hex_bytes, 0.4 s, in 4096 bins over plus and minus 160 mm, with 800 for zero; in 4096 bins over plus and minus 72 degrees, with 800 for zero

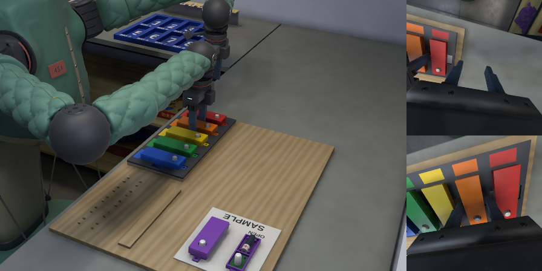R 13 717 1295, -1 100 0, 43 0 90, 50. L 57 646 1463, 0 100 0, 44 0 90, 50. Camera 1579, 2 50 86, 100 -4 0

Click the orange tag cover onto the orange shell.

8167CB6548008008008A88058007FD8008008008A8
